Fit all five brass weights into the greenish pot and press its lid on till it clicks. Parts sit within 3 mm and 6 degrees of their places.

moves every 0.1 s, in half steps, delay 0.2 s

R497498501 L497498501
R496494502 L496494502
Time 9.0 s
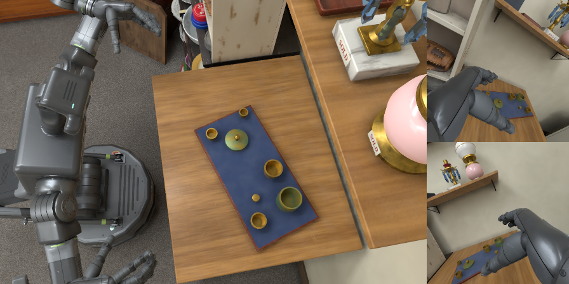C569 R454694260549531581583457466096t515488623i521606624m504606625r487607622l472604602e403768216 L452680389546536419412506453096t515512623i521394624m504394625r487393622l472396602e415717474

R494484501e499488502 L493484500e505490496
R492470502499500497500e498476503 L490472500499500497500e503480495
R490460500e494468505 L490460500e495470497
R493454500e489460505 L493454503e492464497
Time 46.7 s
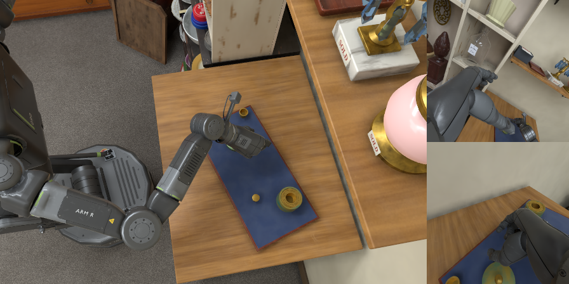C569 R535740348535582546580500440024t515520624i515574625m506544574r490540565l479538558e456710273 L435627416568536437430506428096t515512623i521394624m504394625r487393622l472396602e369670478

R467506569503486499500
R473504557503488499500
R481502538500492500500
R486502524500494500500
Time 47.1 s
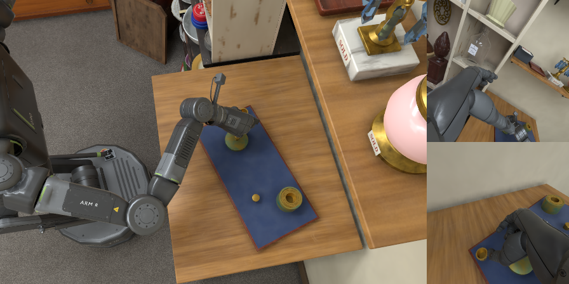C569 R528741366529581551587500450024t515520624i515574625m506544574r490540566l478539559e457713282 L435627416568536437430506429096t515512623i521394624m504394625r487393622l472396602e369670478

R493500510
hold
hold
hold
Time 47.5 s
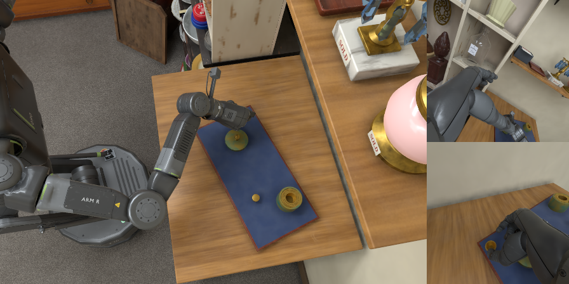C569 R525742370527581552588500453024t515520624i515574625m506544574r490540566l478539559e458713285 L435627416568536437430506429096t515512623i521394624m504394625r487393622l472396602e369670478

hold
hold
R501498496
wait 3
R501510506
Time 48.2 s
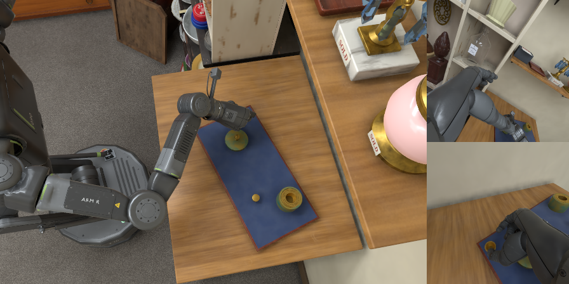C569 R526742370527581552588500453024t515520624i515574625m506544574r490540566l478539559e458713285 L435627416568536437430506429096t515512623i521394624m504394625r487393622l472396602e369670478

R502524511
R503536514
R505538511
R503536507e500502507
R501528503t500502500i500497500e502494501
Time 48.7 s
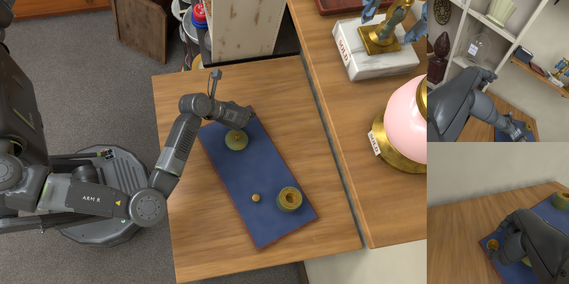C569 R526747372527581552588500453024t515520624i515574625m506544574r490540566l478539559e457715287 L435627416568536437430506428096t515512623i521394624m504394625r487393622l472396602e369670478

R498518499t500508500i500492500
R499512497t500511500i501488500
R498506499t501504499i501496499
R498502499t501507498i501493498m500500497r500500498l501500498
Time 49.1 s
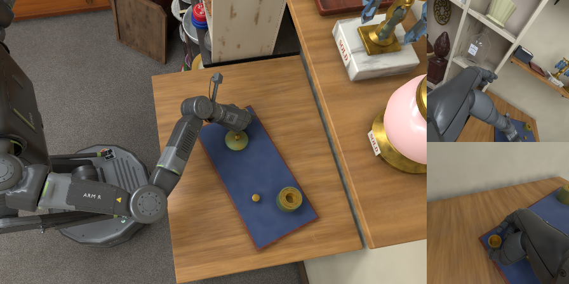C569 R527753373528581552588500453020t515522624i515572625m506544574r490540566l478539559e457715288 L435627416568536437430506429096t515512623i521394624m504394625r487393622l472396602e369670478

Rt501512497i501489497r500500497
Rm500500497l501500497
Rm500500497r500500497
Ri502488497m500500497r500500497l501500498
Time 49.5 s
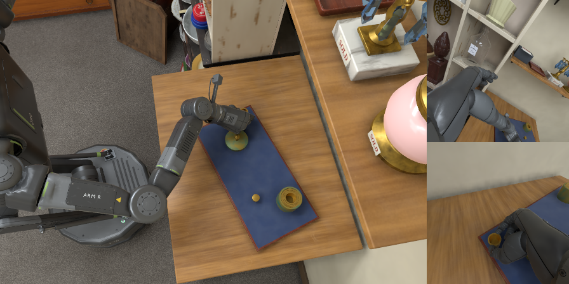C569 R527754373528581552588500453013t516527624i515567625m507544572r490540564l479539558e457716288 L435627416568536437430506429096t515512623i521394624m504394625r487393622l472396602e369670478

R499496497m500500497l500500498
R501486496m500500497r500500497l500500498
R501474491
R507458476500502500500t500512497i501489497m500500497r500501497l500501498
R513452456500504500500
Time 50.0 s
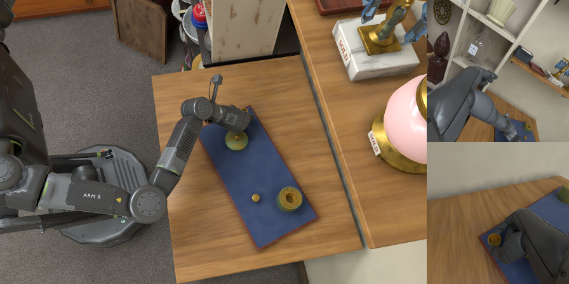C569 R527753373527581552588500453013t515527624i515567625m507544567r490540560l479539554e457715288 L435627416568536437430506428096t515512623i521394624m504394625r487393622l472396602e369670478

R524454429500510500500t501512497m500500497l500501498
R531460412500516500500m500501498r500501498
R535468400500520500500
R537476397500520500500m500501499r499501499l500501499
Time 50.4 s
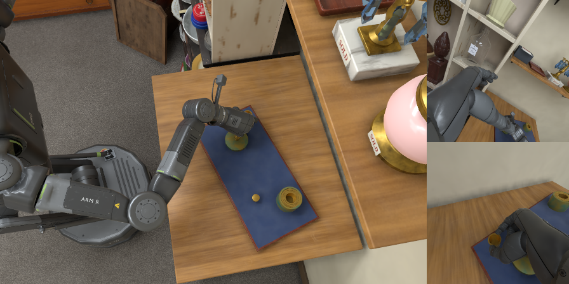C569 R530745365529581551587500450013t515527624i515567625m507544564r490541558l478541552e458711282 L435627416568536436430506429096t515512623i521394624m504394625r487393622l472396602e369670478

R538482395500518500500
R538484395500518500500
R535486396501520498500r500502499
R536488394501520498500
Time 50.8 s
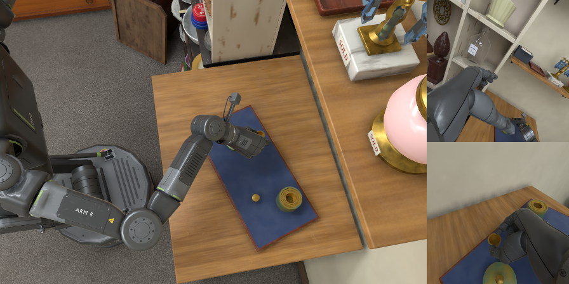C569 R539740341537581546578500438013t515527624i515567625m507545563r490542556l478542551e456707269 L435627416568536437430506429096t515512623i521394624m504394625r487393622l472396602e369670478

R535492396500520500500
R537494397498520499500
R534496404498518499500
R530496414500516500500
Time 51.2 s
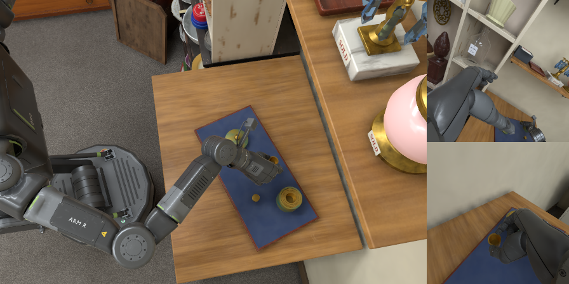C569 R546739321542581541570500428013t515527624i515567625m507545563r490543555l478542551e454705262 L435627416568536437430506429096t515512623i521394624m504394625r487393622l472396602e369670478

R524498427500514500500
R520498443500510500500
R514498459500508500500
R508498471500506500500
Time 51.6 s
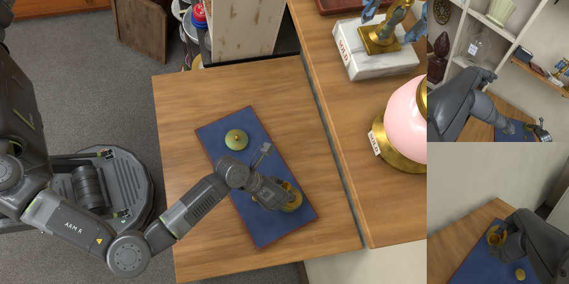C569 R554739302547581536560500420013t515527624i515567625m507545563r490543555l478542551e452703258 L435627416568536437430506429096t515512623i521394624m504394625r487393622l472396602e369670478

R502498487
hold
hold
hold
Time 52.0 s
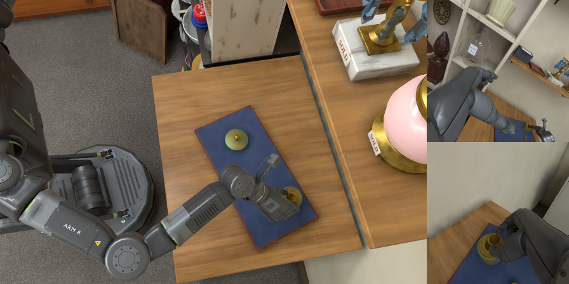C569 R556739296548581534558500418013t515527624i515567625m507545563r490543555l478542551e452703257 L435627416568536437430506429096t515512623i521394624m504394625r487393622l472396602e369670478

hold
R496496502
hold
R496496502
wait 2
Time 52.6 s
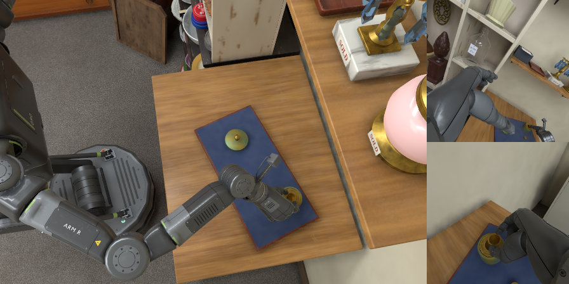C569 R556739297548581534558500418013t515527624i515567625m507545563r490543555l478542551e452703257 L435627416568536437430506429096t515512623i521394624m504394625r487393622l472396602e369670478

hold
R505500506
R512504511
R512510508
R507514505
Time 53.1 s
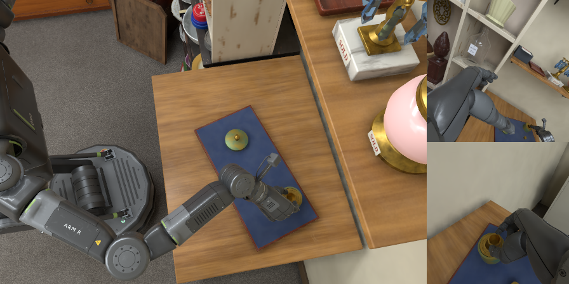C569 R556739298548581534558500418013t515527624i515567625m507545563r490543555l478542551e453703259 L435627415568536437430506429096t515512623i521394624m504394625r487393622l472396602e369670478

R502516501
R498516499
R497514498
R497510501t501509498i501492498
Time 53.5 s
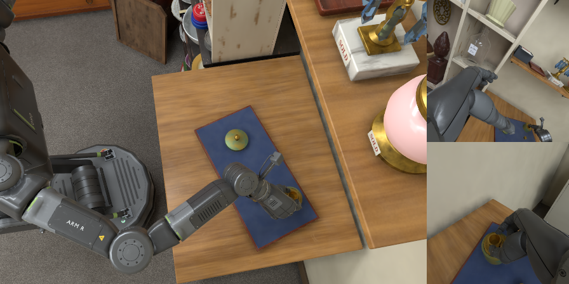C569 R558742299548581534558500418013t515527624i515567625m507545563r490543555l478542551e453704261 L435627416568536437430506429096t515512623i521394624m504394625r487393622l472396602e369670478

R497504501t500503499i500497499
Rt500499500i500501500
R497498501i500501500
Rt500498500i500501500
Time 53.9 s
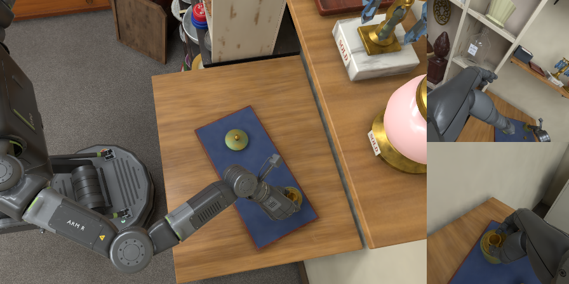C569 R558745298548581534558500418014t515527624i515568625m507545563r490543555l478542551e453705261 L435627416568536437430506429096t515512623i521394624m504394625r487393622l472396602e369670478

Ri500501500
hold
hold
Rt500499500
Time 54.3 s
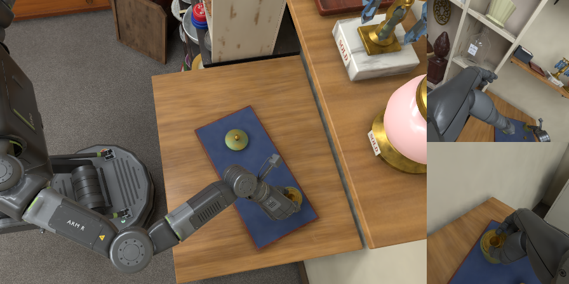C569 R558745299548581534557500418017t515525624i515569625m507545563r490543555l478542551e453705261 L435627416568536437430506429096t515512623i521394624m504394625r487393622l472396602e369670478

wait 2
R490482500
R478466500t500498500
R452464499m500499503r500498502l500499502
R428476499m500499506r500499504l500499503 L496498499
R413494499499498502500i500501500r500498507l501498506
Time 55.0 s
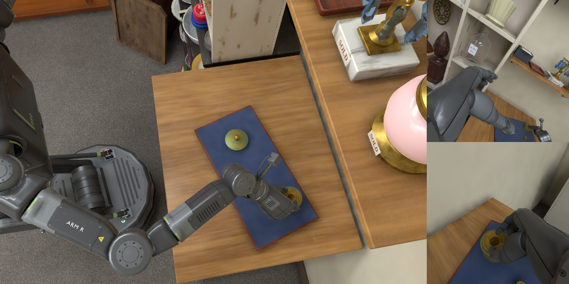C569 R556742299548581534558500418018t514524624i515569625m507545563r490543555l478542551e452704259 L435627416568536437430506429096t515512623i521394624m504394625r487393622l472396602e369670478

R413504499m500500506
R425512500499498502500r500500504l500500503
R441512501m499501503r500500502l500500502
R458512501m499500502r500500502
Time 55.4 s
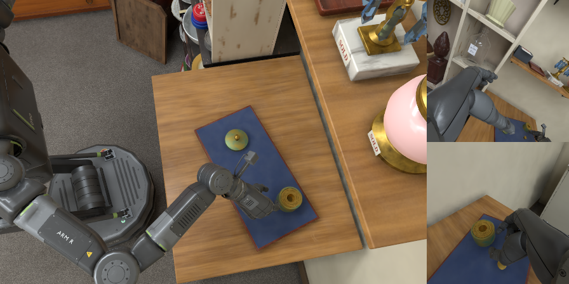C569 R540740299548581534558500419019t514523624i515570625m507544569r490541562l478540556e446703248 L435627415568536437430506429096t515512623i521394624m504394625r487393622l472396602e369670478

R471510500m500500502l501499502
R483506500m500500502r500500502
Rm500500502r500499501
Rr500499501
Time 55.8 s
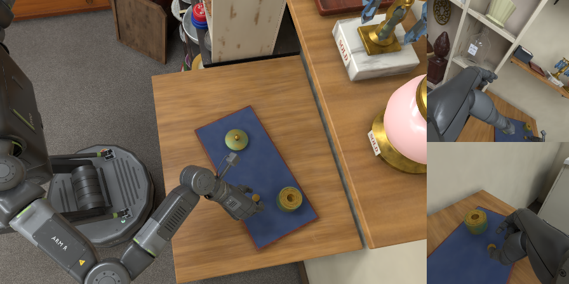C569 R531743299547581534558500419019t514523624i515571625m506544572r490541564l478539559e442703243 L435627416568536437430506429096t515512623i521394624m504394625r487393622l472396602e369670478

hold
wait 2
R505510503
R512524508
R512536511
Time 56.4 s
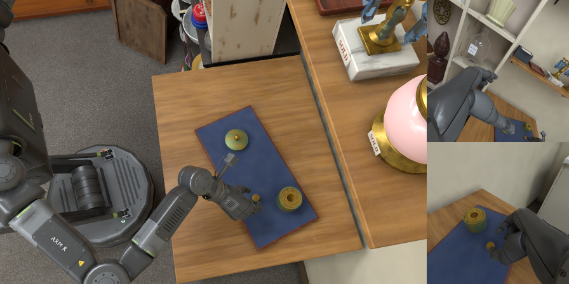C569 R530743299547582534558500419019t514523624i515571625m506544574r490540566l479539559e441703243 L435627416568536437430506429096t515512623i521394624m504394625r487393622l472396602e369670478

R510538510
R505536506
R501528503t500501501i500498500
R498520499t501507500i501492500
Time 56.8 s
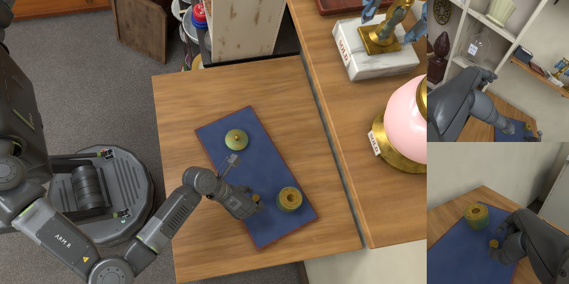C569 R533751300547582534559500419019t514523624i515571625m506544574r490540566l479539559e443707246 L435627416568536437430506429096t515512623i521394624m504394625r487393622l472396602e369670478

R500512500t501511500i501489500
R499506502t500504500i500495500
Rt500504499i500496499m500500499r500500499l500500499
Rt500508497i501492497m500500497r500500497l500500498
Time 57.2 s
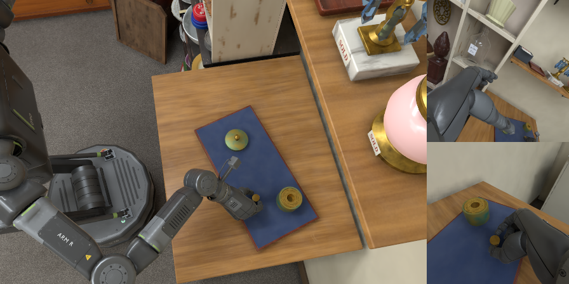C569 R533755300547582534558500419010t515529624i516565625m506544574r490540566l479539559e443708247 L435627416568536437430506429096t515512623i521394624m504394625r487393622l472396602e369670478

Rt501512496i502489496l501500497
Rt501511497m500500497r500500497
Rt501512497i501489497m500500497r500500497l501501497
R500494500i501489497m500500497
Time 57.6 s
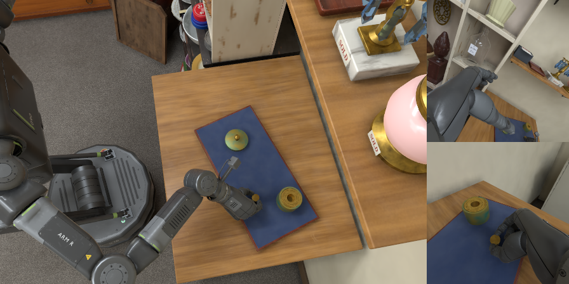C569 R533756301547582534558500419008t515530624i516563625m506544572r490540563l479539557e443708247 L435627416568536437430506429096t515512623i521394624m504394625r487393622l472396602e369670478

R500486500t501511497m500500497r500500497l500500498
R500476500m500500497r500500497l500500498
R506460499
R514448497m500500497r500501498l500501498
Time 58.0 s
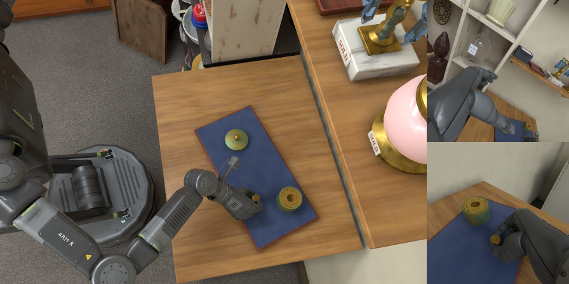C569 R533755301547582534558500419008t515531624i515563625m506544568r490540560l479540555e443708247 L435627416568536437430506429096t515512623i521394624m504394625r487393622l472396602e369670478

R533442494
R553444490
R564456491m500501498r499501499l500501499
R564474491500502500500
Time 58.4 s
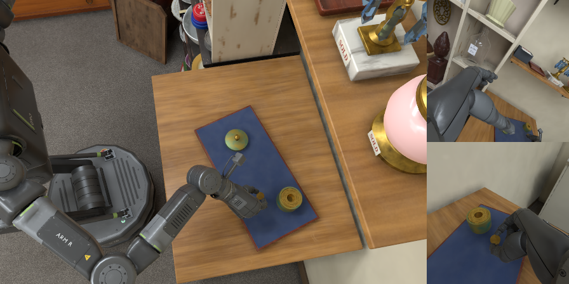C569 R537746300547582534558500419008t515531624i515563625m506544565r490541558l479540552e444705247 L435627416568536437430506429096t515512623i521394624m504394625r487393622l472396602e369670478

R557486491
R546494493r500501499l500501499
R533498494
R521500495
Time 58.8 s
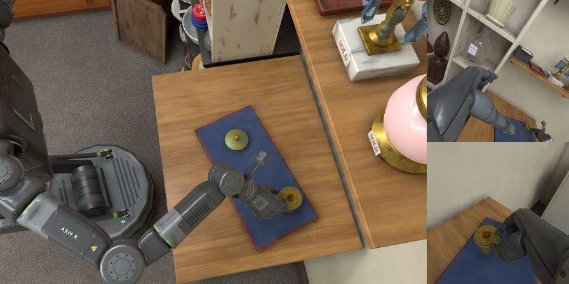C569 R550740298547582534558500418008t515531624i515563625m506545563r490541557l478541551e450703254 L435627416568536437430506428096t515512623i521394624m504394625r487393622l472396602e369670478

R509498497
hold
hold
hold
